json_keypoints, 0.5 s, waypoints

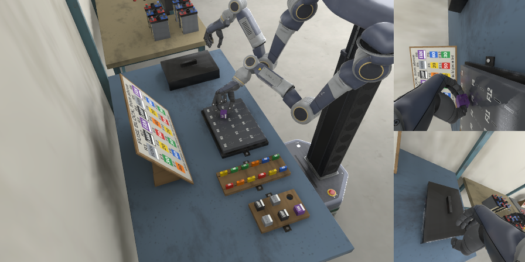R 383 -451 167, 0 1 -100, 83 -56 0, 30, tips 15 25 124, 21 69 125, 4 69 125, -12 70 122, -28 72 109. L 472 -80 67, 30 64 -71, -90 43 1, 23, tips 14 -28 124, 23 -65 125, 6 -65 125, -10 -43 56, -22 -42 51. Base. Camera 785 795 993, -13 -65 -75, -95 29 -8
{"right": {"points": [383.2, -451.6, 287.1, 362.7, -436.6, 167.2, 404.0, -464.7, 167.0], "thumb": [14.9, 24.5, 124.3], "index": [21.0, 69.4, 125.3], "middle": [4.1, 69.5, 125.2], "ring": [-12.4, 70.1, 121.7], "little": [-27.8, 72.1, 109.1]}, "left": {"points": [436.4, -157.5, 151.2, 453.1, -71.2, 66.8, 491.6, -89.5, 66.4], "thumb": [14.4, -27.7, 123.9], "index": [23.2, -65.3, 125.3], "middle": [5.9, -65.5, 125.0], "ring": [-9.7, -42.9, 55.6], "little": [-22.0, -41.8, 50.9]}, "base": [0.0, 0.0, 0.000]}

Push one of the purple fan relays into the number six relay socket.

{"right": {"points": [383.2, -451.3, 287.2, 362.5, -436.2, 167.3, 404.1, -464.5, 167.1], "thumb": [15.0, 24.2, 124.4], "index": [20.9, 69.6, 125.6], "middle": [4.1, 69.9, 125.3], "little": [-27.8, 72.0, 109.1]}, "left": {"points": [435.5, -157.4, 144.5, 459.5, -74.1, 60.2, 484.7, -86.2, 60.2], "thumb": [16.0, -47.7, 118.0], "index": [21.9, -54.4, 122.2], "middle": [5.5, -55.8, 121.3], "ring": [-9.8, -43.1, 55.3], "little": [-21.3, -41.0, 51.6]}, "base": [-0.1, 0.0, 0.000]}
